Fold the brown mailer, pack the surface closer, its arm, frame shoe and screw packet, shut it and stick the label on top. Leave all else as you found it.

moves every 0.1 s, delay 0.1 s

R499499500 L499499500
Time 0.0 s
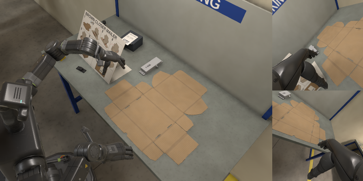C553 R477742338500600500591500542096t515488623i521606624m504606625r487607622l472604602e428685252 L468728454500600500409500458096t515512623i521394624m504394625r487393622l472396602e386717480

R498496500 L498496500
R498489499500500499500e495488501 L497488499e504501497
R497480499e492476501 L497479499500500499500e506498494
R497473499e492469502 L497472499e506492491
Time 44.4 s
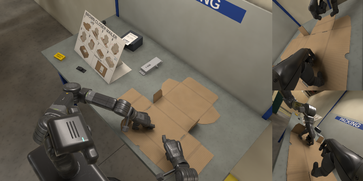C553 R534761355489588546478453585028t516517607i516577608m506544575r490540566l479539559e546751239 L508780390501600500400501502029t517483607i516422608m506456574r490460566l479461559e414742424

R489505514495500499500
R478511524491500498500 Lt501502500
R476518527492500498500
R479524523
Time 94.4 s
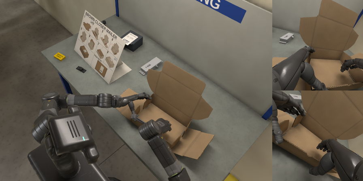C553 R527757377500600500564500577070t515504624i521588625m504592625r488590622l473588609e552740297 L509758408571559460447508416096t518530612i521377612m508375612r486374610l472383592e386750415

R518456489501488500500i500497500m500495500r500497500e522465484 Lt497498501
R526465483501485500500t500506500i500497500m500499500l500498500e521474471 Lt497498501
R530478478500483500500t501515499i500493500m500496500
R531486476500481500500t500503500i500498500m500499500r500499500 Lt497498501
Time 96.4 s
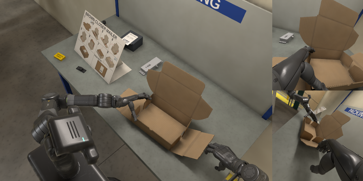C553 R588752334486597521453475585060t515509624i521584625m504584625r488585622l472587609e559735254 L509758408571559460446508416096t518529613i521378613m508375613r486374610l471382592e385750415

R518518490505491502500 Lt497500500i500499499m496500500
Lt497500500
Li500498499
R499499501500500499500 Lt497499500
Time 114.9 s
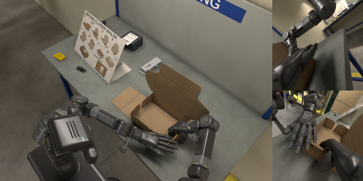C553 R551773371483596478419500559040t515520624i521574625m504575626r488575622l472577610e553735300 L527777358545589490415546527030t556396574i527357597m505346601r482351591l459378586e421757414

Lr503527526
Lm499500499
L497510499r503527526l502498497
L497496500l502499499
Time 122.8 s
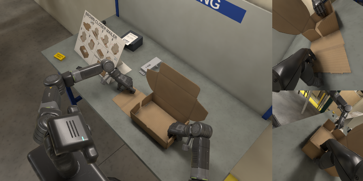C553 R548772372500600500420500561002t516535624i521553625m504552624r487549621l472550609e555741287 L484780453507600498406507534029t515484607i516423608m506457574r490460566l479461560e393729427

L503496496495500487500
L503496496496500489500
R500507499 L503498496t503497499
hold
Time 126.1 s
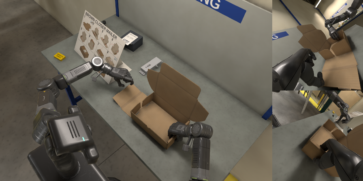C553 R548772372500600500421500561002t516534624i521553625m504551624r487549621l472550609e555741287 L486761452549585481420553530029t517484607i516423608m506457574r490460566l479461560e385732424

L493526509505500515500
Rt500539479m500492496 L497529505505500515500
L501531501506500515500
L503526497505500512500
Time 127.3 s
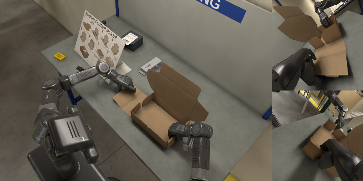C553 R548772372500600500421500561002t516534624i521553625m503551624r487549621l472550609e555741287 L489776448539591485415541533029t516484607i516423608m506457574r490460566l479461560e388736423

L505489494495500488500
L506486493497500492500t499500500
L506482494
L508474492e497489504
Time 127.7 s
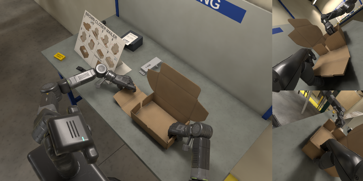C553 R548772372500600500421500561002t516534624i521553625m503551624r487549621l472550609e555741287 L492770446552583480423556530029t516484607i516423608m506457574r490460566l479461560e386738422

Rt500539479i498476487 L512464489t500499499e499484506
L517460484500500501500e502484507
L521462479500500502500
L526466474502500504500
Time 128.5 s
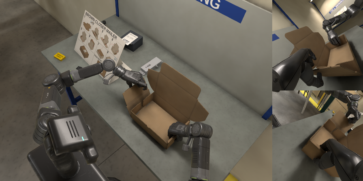C553 R548772372500600500421500561002t516534624i521553625m503551624r487549621l472550609e555741287 L507745430542589484417545532029t514484607i516423608m506457574r490459566l479461559e396727429

L508495493t503497498l499500500
L494498507499500502500t503497498r500501500
L478498522500500503500t504497498l499500501
L467496533501500504500t503498498l500500501e481489499
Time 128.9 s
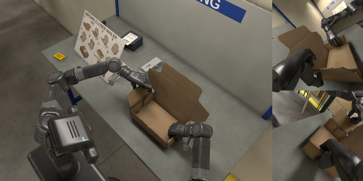C553 R548772372500600500421500561002t516534624i521553625m503551624r487549621l472550609e555741287 L508744429537592487414539533028t516483607i516423608m506457574r490460566l478461559e396725429

L464496535501500505500e482488499
L462494533501502505500e485489499
L459493528502504505500t499501500e484490498
L458495524502506505500t498502501
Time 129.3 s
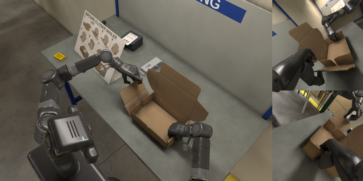C553 R548772372500600500421500561002t516534624i521553625m503551624r487549621l472550609e555741287 L492742443531594488413533535026t518481606i516423608m506457574r490460566l478461560e389720429

L458500521502506505500
Rt499539479m502493496 L460512517501506503500
L462525511500505502500
L474525505500503501500
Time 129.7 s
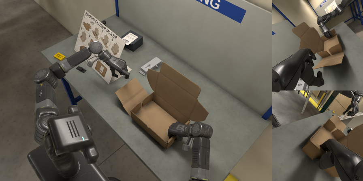C553 R548772372500600500421500561003t515534624i521553625m504551624r487549621l472550609e555741287 L475745452526596488414528543028t516483607i516423608m506457574r490460566l478461560e382719426

L489512501
hold
hold
L501499500
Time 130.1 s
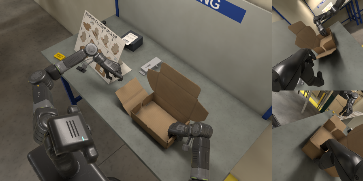C553 R548772372500600500421500561003t516534624i521553625m505551624r487549621l472550609e555741287 L470750453525596487415528545028t516483607i516423608m506457574r490460566l478461560e380719426

hold
Ri498475486m500493497 Lt501502504i500496506m500500505r500500501
Lt502510513i501487515m499494524r500501515l501502506
Lt500520516i502477516m498470544r498490540l501498528
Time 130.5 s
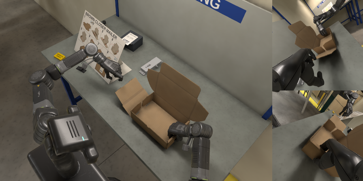C553 R548772372500600500421500561003t515534624i521553625m504551624r487549621l472550609e555741287 L470750453525596487415528545030t517484609i516421611m506457577r490460567l478461560e380719426

Lt499525512i504479510m497447544r497457553l497473546
Lt501519504i505489503m497450526r495432538l492440537
Lt499509500i503495499m501464507r499449516l492441516
Lt498504499m501483500r501475500l497464498
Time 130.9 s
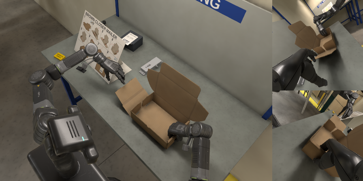C553 R548772372500600500421500561003t515534624i520553625m504551625r487549621l472550609e555741287 L470750453525596487415528545093t517510624i520397625m503406626r486411624l473422610e380719426

Lr501490498l500487495
Li500498500l500493496
Lt500495501i500502501m500501500r500500499l500497499
L499501500t500489502i500512502m500507500r500509500l500504502
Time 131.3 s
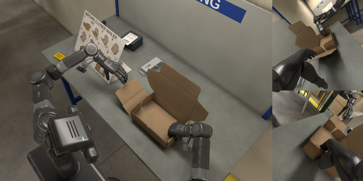C553 R548772372500600500421500561003t515534624i520553625m504551625r487549621l472550609e555741287 L470750453525596487415528545096t515512623i521394624m504394625r487394621l472398603e380719426

L495503501500501500500t500484501i500516501m500512500r500513500l501507504
L493504502t500487500i500513500m500512500r500513500
L493505502499502499500t500490500i500510500m500512500r500512500l500506503
L493505501t500496500i500505500m500511500r500505500l500509503
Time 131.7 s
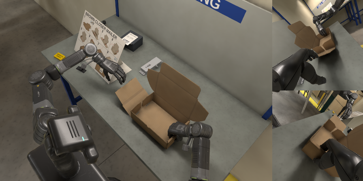C553 R548772372500600500421500561003t515534624i520553625m504551625r487549621l472550609e555741287 L468751453525596487416528545072t515496624i521411625m504407625r487409621l473404606e379720425

L493505501t500496500i500504500m500505500r500505500l500509502
L493505502500501500500t500498500i500499500m500499500r500502500l500504501
L493505502500502500500t500488500i500505500m500501500l500501500
L493505502500502499500t500499500i500501500m500501500
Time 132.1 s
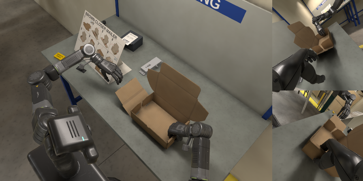C553 R548772372500600500421500561003t515534624i520553625m504551625r487549621l472550609e555741287 L465754454526596486417529547063t515491624i521414626m504413625r487415621l472412609e378720425

L493505502t500490500i500507500m500505500l500501500
L493505502500501500500t500505500i500498500m500502500
L493505502500502500500
L493505502
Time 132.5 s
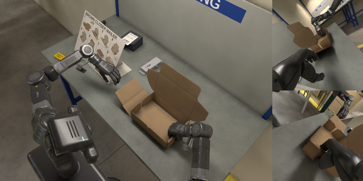C553 R548772372500600500421500561003t515534624i520553625m504551625r487549621l472550609e555741287 L461756455526595485418530549054t515486625i521418626m504416625r487415621l472413609e377720424

L493505502499501499500
L495503501
L498501500500501500500
hold
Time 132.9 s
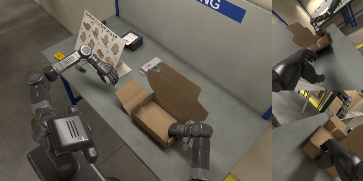C553 R548772372500600500421500561003t515534624i520553625m504551625r487549621l472550609e555741287 L459758456527595484419532550060t515491625i521416626m504416625r487415621l472413609e376720424

hold
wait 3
L502500500
hold
hold
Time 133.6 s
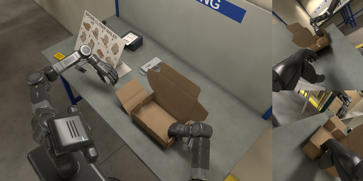C553 R548772372500600500421500561003t515534624i520553625m504551625r487549621l472550609e555741287 L459758456527595484419531550060t515491625i521416626m504416625r487415621l472413609e376721424

hold
L504511496500500501500
Rt498538479m500494497 L508524493501500502500
L510531491501500502500e503506500
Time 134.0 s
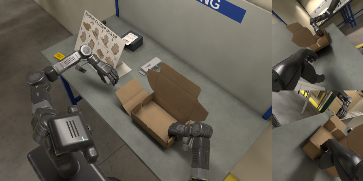C553 R548772372500600500421500561003t515534624i520553625m504551625r487549621l472550609e555741287 L460761455526595484419530550060t515491625i521416626m504416625r487415621l472413609e377722424

L511527490
L518516483497500495500
L524505476493500488500
L523497477491500485500
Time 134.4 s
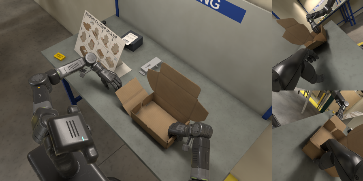C553 R548772372500600500421500561003t515534624i520553625m503551625r487549621l472550609e555741287 L466770450529594482420534550060t515491625i521416626m504416625r487415621l472413609e378725423

L518494481491500485500
L516493484491500485500
L515494485491500485500
Rt499538480i498474485 L515493486492500486500
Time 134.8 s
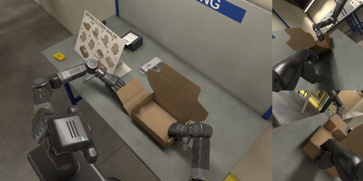C553 R548772372500600500421500561003t515534624i520553625m503551625r487549621l472550609e555741287 L474768442548582470430557544060t515491625i521416626m504416625r487415621l472413609e378731422

L515493486492500487500e503522493
L515493486492500488500e505526491
L516492484492500488500e506529489
L523487477493500488500e509530487
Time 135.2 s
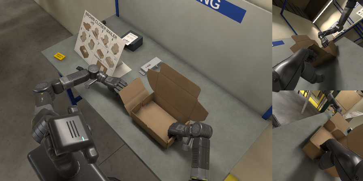C553 R548772372500600500421500561003t515534624i521553625m503551624r487549621l472550609e555741287 L480765436562568461442573536060t515491625i521416626m504416625r487415621l472413609e380740419

L530484469494501490500m500499500e514534486
L532485469496504494500e522531489
L530489474499507498500e529524494
L526489480502509502500i501499500e529510503
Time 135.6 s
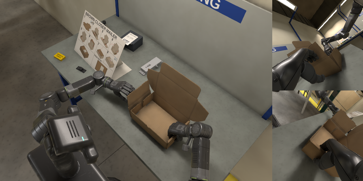C553 R548772372500600500421500561003t515534624i521553625m503551624r487549621l472550609e555741287 L492759424568557454453582532060t515491625i520417625m504415625r487415621l472413609e388753414

L521489484504509505500
R500507499 L516491487505508507500i501497500
L512495489506506507500i501495500
L510497492507505508500i501495500
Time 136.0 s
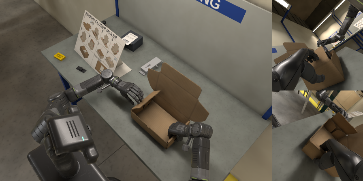C553 R548772372500600500421500561003t515534624i521553625m503551624r487549621l472550609e555741287 L499755418559564450452577542059t515491625i521418625m504415625r487415621l472413609e396751418

L509498493507505508500i500495500
L508501493507504509500
L508504494508503509500i499500500
L507506494509502509500i500502500
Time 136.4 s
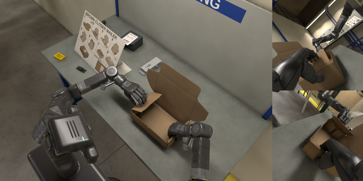C553 R548772372500600500421500561003t515534624i521553625m503551624r487549621l472550609e555741287 L502755416548574453447567552061t515491625i521413625m504417625r487415621l472413609e401747421

L507506494509502509500
L505507495509502509500
L504508497509503509500i500501500
L504509497509503509500m500499501
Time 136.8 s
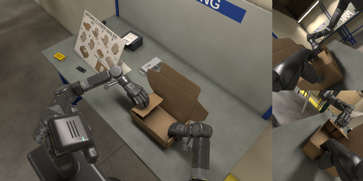C553 R548772372500600500421500561003t515534624i521553625m503551624r487549621l472550609e555741287 L504758414537585462441553561060t515491625i521415625m504416625r487415621l472413609e405743423

L504509498509502508500
L503508498510502508500
L501508500510503508500
L501508501509503509500m500501500e509489505
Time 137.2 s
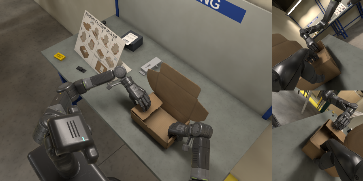C553 R548772372500600500421500561003t515534624i521553625m503551624r487549621l472550609e555741287 L504762414525593473438537569061t515491625i521416625m504414626r487415621l472413609e409740425

L500509501508502508500
L500505500506501505500m500501500
L500502500
Lm500501500
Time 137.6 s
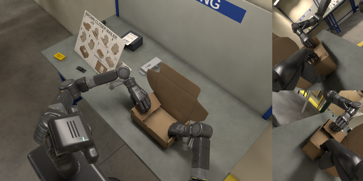C553 R548772372500600500421500561003t515534624i521553625m503551624r487549621l472550609e555741287 L504765415516597481437525574061t515491625i521415625m504415626r487415621l472413609e411738426

hold
hold
L500504500502500502500
Ri498473484m501495498 L500507501504501504500i499501501m500502500
